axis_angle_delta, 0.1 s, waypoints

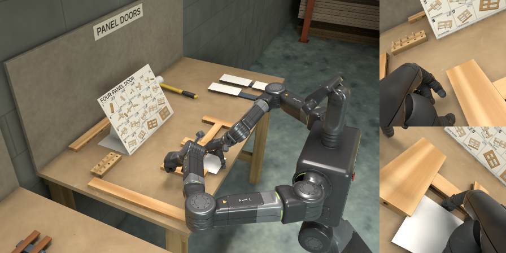R 475 -86 16, 1 1 -100, 100 1 1, 96, tips 15 -12 123, 23 106 124, 7 106 126, -10 40 66, -21 39 59. L 563 73 66, 1 -31 -95, -100 -2 0, 17, tips 15 -24 124, 15 -69 125, 6 -43 74, -10 -41 66, -22 -39 59. Base. Camera -14 1115 1100, 37 -74 -57, -89 -46 1

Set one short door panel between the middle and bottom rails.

right position: -0.2 0.1 0.6; rotation: -0.04 -1.00 -0.04 6.0; thumb: 0.0 0.0 0.0; index: 0.0 0.0 0.0; middle: 0.0 -0.1 0.0; ring: 0.0 0.1 -0.1; little: 0.0 0.0 0.0
left position: 0.0 -0.1 0.0; rotation: -0.34 -0.17 -0.92 0.3; gripper: 1.6; thumb: 0.0 -0.1 0.0; index: 0.0 0.0 0.0; middle: 0.0 0.0 0.0; ring: 0.0 0.0 0.0; little: 0.0 0.0 -0.1
base: 0.0 0.0 0.0
